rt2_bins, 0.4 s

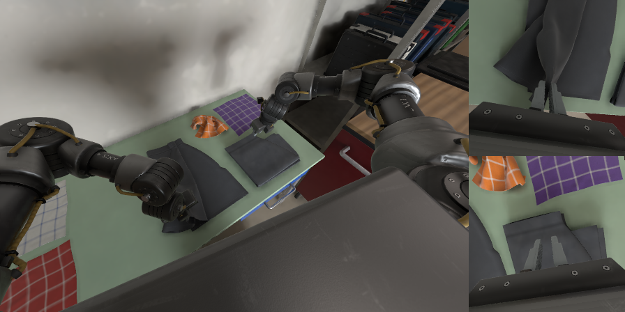R 571 -327 933, 34 7 -94, 21 -98 0, 19. L 349 67 915, 23 -9 -97, 20 -97 14, 10. Base. Head -22 56. Camera 116 -27 1517, 52 -21 -83, -37 -93 0

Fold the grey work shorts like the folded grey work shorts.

0 128 128 128 128 128 128 211 130 113 128 125 127 128 242 128 128 128 128 128
